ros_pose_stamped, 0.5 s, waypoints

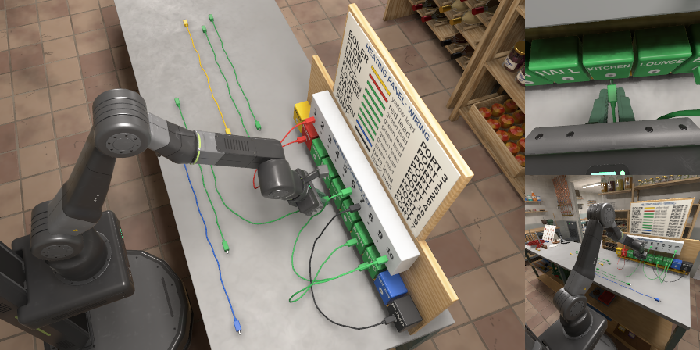R 729 -129 94, 62 -1 -79, -2 -100 0, 13. Base. Camera 377 -622 1178, 18 49 -85, 94 -35 0
pose: {position: {x: 0.7289, y: -0.1294, z: 0.0945}, orientation: {x: 0.946, y: -0.007, z: 0.325, w: 0.003}}
gripper: {position: 0.0128}
base: {forward: 0.0000, left: 0.0000, turn_left: 0.000}

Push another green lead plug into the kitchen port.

pose: {position: {x: 0.7441, y: -0.1286, z: 0.0945}, orientation: {x: 0.945, y: -0.006, z: 0.326, w: 0.003}}
gripper: {position: 0.0000}
base: {forward: 0.0001, left: 0.0000, turn_left: 0.000}
